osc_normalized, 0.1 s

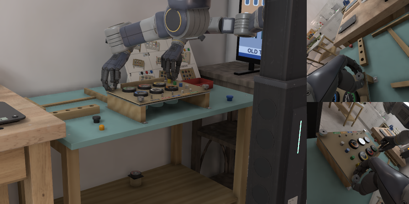R 578 -157 91, 0 1 -100, -39 92 1, 20, tips 15 27 125, 24 63 126, 7 63 126, -10 40 66, -21 39 59. L 577 163 90, 0 0 -100, 29 -96 -1, 20, tips 15 -28 125, 24 -63 126, 7 -64 125, -10 -40 66, -21 -39 59. Base. Camera -844 1020 500, 77 -58 -27, -60 -80 1

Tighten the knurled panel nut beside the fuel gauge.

[0.000, 0.000, 0.000, 0.000, 0.000, 0.000, 0.93, 0.006, 0.047, -0.015, -0.008, -0.014, -0.008, 0.000, -0.021, -0.007, 0.000, 0.000, -0.020, 0.002, 0.005, -0.007, 0.000, 0.000, 0.000, 0.000, 0.000, 0.000, 0.87, 0.006, -0.060, -0.010, -0.005, 0.029, -0.005, 0.000, -0.001, -0.009, 0.000, 0.000, -0.006, 0.000, 0.000, 0.000, 0.000, 0.000, 0.000]
